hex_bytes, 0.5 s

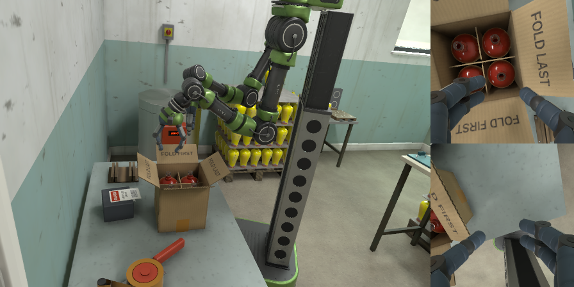R -59 492 1214, 1 100 3, -1 -3 100, 44, tips 0 -31 145, 12 30 147, -12 30 147. L -120 494 1015, 1 98 -21, -100 2 1, 44, tips 0 31 145, 12 -30 146, -12 -30 147. Base. Camera 785, 5 41 91, 99 -11 0

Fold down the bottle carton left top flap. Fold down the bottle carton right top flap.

7FF81D7FD807801800A6E8008008008008008008008008007E68037F1800800800A5C8008008008008008008008008007DB871814
